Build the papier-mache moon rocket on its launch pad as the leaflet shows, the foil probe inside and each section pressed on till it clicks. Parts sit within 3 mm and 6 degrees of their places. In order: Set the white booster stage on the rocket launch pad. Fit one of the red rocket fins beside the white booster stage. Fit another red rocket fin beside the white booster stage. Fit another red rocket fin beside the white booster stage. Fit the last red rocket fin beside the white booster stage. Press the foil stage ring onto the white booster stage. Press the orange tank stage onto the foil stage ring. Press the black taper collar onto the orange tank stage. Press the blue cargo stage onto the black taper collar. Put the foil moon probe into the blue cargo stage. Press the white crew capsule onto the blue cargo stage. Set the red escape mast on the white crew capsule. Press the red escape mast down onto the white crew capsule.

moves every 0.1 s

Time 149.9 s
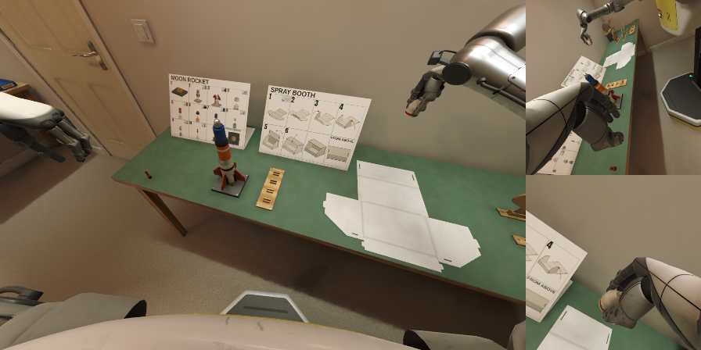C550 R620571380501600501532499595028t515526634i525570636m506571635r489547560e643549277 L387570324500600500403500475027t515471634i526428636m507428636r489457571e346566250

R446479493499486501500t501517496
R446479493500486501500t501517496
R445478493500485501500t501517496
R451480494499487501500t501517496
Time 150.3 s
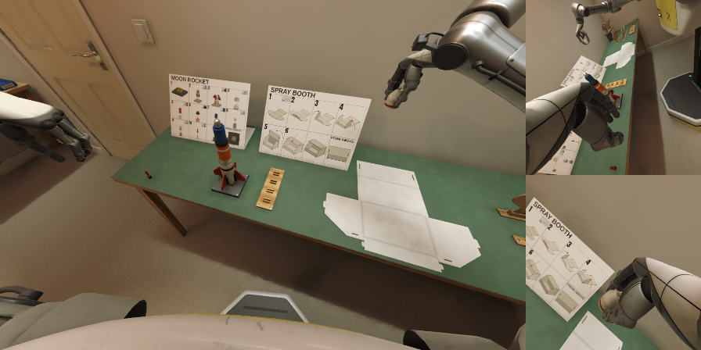C550 R597562378501600501512499599028t515526634i525570636m506571635r489547560e640546284 L387570324500600500403500475027t515471634i526428636m507428636r489457571e346566250

R469487496499492501500t501517496m501495498
Rt500517496
Rt500517496
R502500499t500517496i498488496
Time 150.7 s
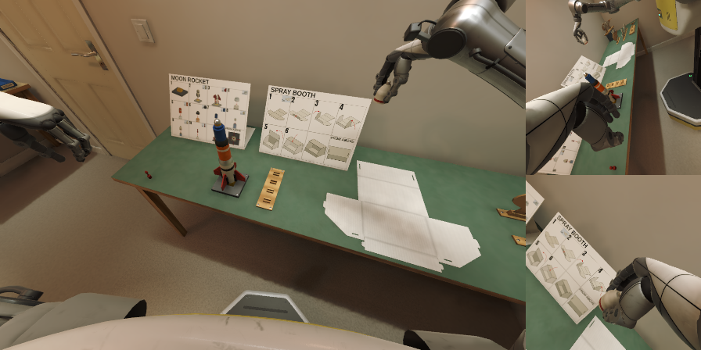C550 R589559377501600500505500600028t515526634i526570636m507571635r489547560e637545287 L387570324500600500403500475027t515471634i526428636m507428636r489457571e346566250

Rt500517496
Rt500517496
R501500499t501517496
Rt501517496 L502499498
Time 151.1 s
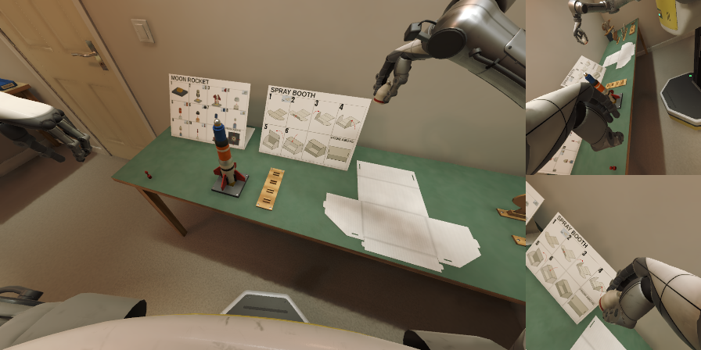C550 R589559377500600500505500600028t514526634i525570636m507571635r489547560e637546287 L387570324500600500403500475027t515471634i526428636m507428636r489457571e346566250

Rt501517496
Rt501517496
Rt501517496
Rt501517496m499495499
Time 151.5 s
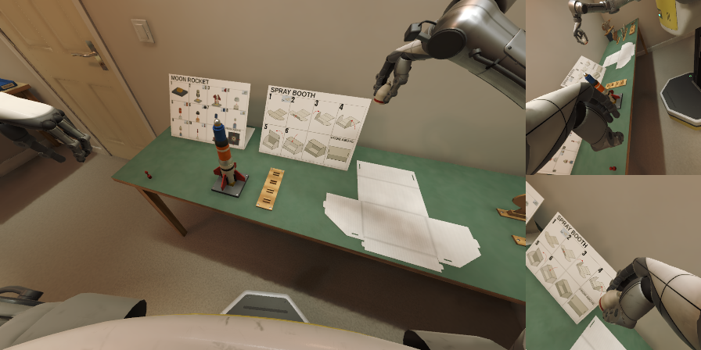C550 R589559377500600500505500600028t514526634i525570636m507571635r489547560e637546287 L387570324500600500403500475027t515471634i526428636m507428636r489457571e346566250

R489495497500497500500t501517496
R469487495500491500500t501517496
R452483493500487500500t501517496m500495498 L500499499
R445485493500486500500t501517496e481493523
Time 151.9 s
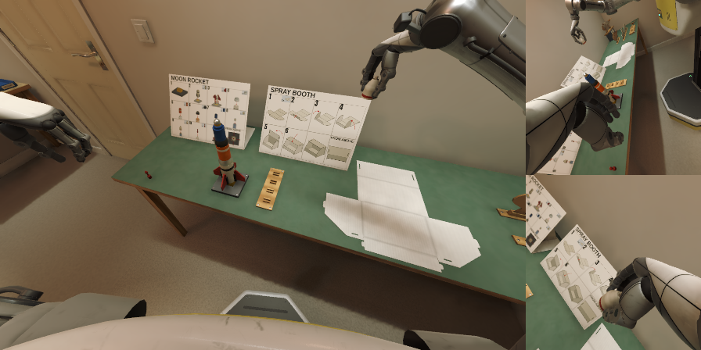C550 R577555376500600500494500600028t514526634i525570636m506571635r489547560e633544292 L387570324500600500403500475027t515471634i526428636m507428636r489457571e346566250

R445491493500486500500t500517496
R445496492500487501500t500517496
R445500492500487501500t500517496
R445502492500486501500t500517496
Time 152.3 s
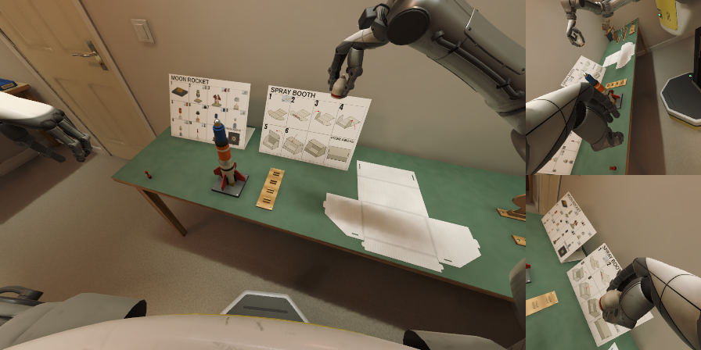C550 R550553373501600500472501596028t514526634i525570636m507570635r489547560e624543302 L387570324500600500403500475027t515471634i526428636m507428636r489457571e346566250

R445502492500486501500t500517496
R445501492501486501500t500517496
R445502492501486501500t500517496
R445502492500487500500t500517496
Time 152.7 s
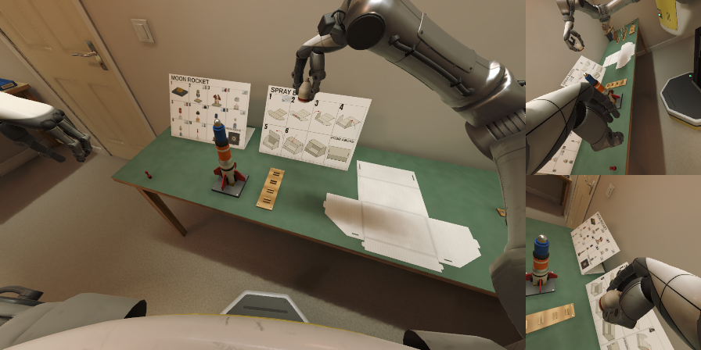C550 R526554370501600500453500588028t514526634i525570636m507570635r489547560e612544312 L387570324500600500403500475027t515471634i526428636m507428636r489457571e346566250

R445502492500487500500t500517496
R444502492500486501500t500517496
R444502492500486501500t500517496
R445501492500486501500t500517496
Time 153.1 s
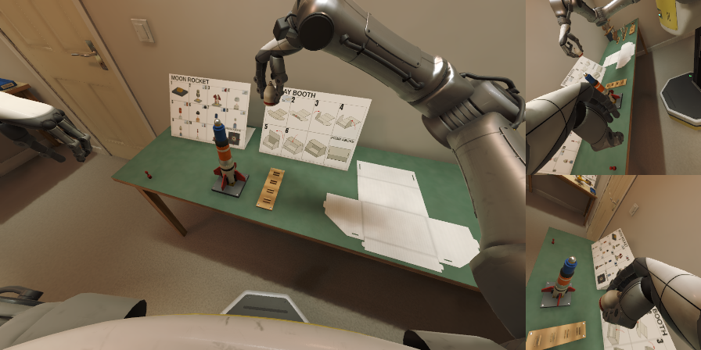C550 R502555367501600500436501577028t514526634i525570636m507570635r489547560e596544321 L388570324500600500403500475027t515471634i526428636m507428636r489457571e346566250

R445502492500486501500t500517496
R445502492501487501500t500517496
R447503492501487501500t500517496
R449503493501487501500t500517496
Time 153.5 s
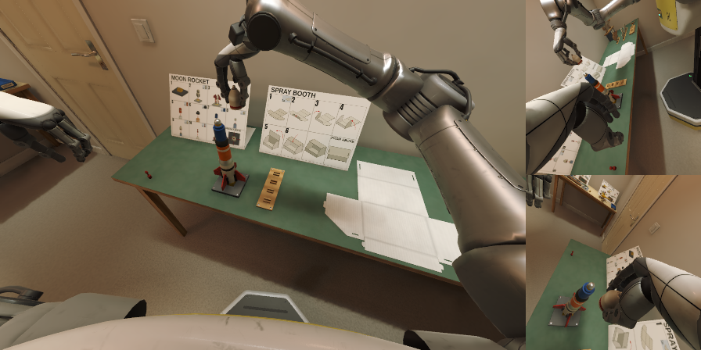C550 R481557365501600500424501565028t514526634i525570636m507571635r489547560e578543326 L388570324500600500403500475027t515471634i526428636m507428636r489457571e346566250

R457507494500489501500t500517496e467500505
R469512495500492501500t500517496
R483517496t500517496
R494520498501499501500t500517496
